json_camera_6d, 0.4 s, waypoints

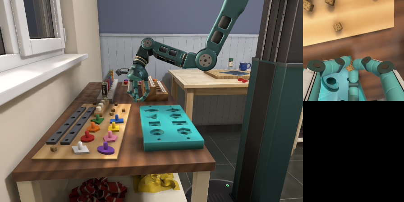R -64 -11 967, -1 95 31, 67 -22 71, 9, tips 0 -15 151, 6 4 148, -13 8 151. Base. Camera 1154, 1 -95 -31
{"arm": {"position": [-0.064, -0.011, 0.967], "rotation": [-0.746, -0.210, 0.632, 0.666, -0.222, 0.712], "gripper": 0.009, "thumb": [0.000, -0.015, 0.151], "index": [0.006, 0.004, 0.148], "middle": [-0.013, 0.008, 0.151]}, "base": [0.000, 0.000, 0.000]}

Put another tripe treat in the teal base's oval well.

{"arm": {"position": [-0.009, 0.005, 0.912], "rotation": [-0.598, -0.255, 0.760, 0.802, -0.175, 0.572], "gripper": 0.000, "thumb": [0.000, -0.009, 0.149], "index": [0.004, 0.002, 0.147], "middle": [-0.005, 0.003, 0.147]}, "base": [0.000, 0.000, 0.000]}
